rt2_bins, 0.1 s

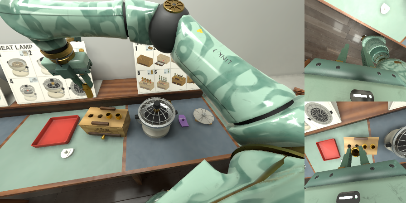R 580 7 275, 24 -10 -97, -40 -92 0, 22. L 384 365 260, 0 2 -100, -20 -98 -2, 38. Base. Head -32 45. Camera 165 -42 506, 61 -37 -70, -52 -85 0

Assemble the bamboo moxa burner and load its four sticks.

0 128 128 113 128 128 128 226 128 128 128 128 128 128 168 128 128 128 128 128
